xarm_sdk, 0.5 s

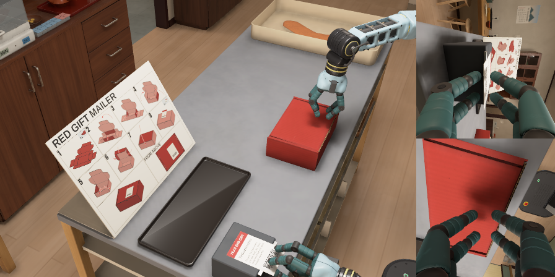R 548 -26 960, 6 12 -99, -96 -27 -9, 19, tips 19 -19 131, 19 16 130, -19 16 130, -19 -16 130. L 482 504 917, 99 0 -14, 14 -1 99, 12, tips 19 14 131, 19 -14 131, -19 -17 131, -19 15 131. Base. Camera 333 1087 1764, 37 -67 -64, -88 -47 -1
right.set_servo_cartesian([547.9, -25.6, 960.4, -174.6, 5.6, -73.8])
right.set_gripper_position(143)
right.move_thumb(18.8, -18.8, 130.6)
right.move_index(18.6, 16.3, 129.8)
right.move_middle(-18.6, 16.1, 129.8)
right.move_ring(-18.6, -16.2, 129.8)
left.set_servo_cartesian([482.1, 503.8, 916.5, 98.1, -0.3, 89.7])
left.set_gripper_position(90)
left.move_thumb(18.7, 14.0, 131.1)
left.move_index(18.6, -14.1, 131.3)
left.move_middle(-18.6, -16.6, 130.7)
left.move_ring(-18.6, 14.7, 131.2)
base.move(0.0, 0.0, 0.0)

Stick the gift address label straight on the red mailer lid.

right.set_servo_cartesian([549.6, -28.6, 962.5, -174.2, 6.0, -71.6])
right.set_gripper_position(86)
right.move_thumb(18.8, -14.8, 130.6)
right.move_index(18.6, 11.7, 129.3)
right.move_middle(-18.6, 11.4, 129.3)
right.move_ring(-18.6, -11.7, 129.3)
left.set_servo_cartesian([482.6, 505.1, 915.3, 98.2, -0.2, 89.8])
left.set_gripper_position(1)
left.move_thumb(18.7, 4.4, 131.2)
left.move_index(18.6, -4.9, 131.3)
left.move_middle(-18.6, -9.3, 130.7)
left.move_ring(-18.6, 5.5, 131.2)
base.move(0.2, -0.1, 0.0)
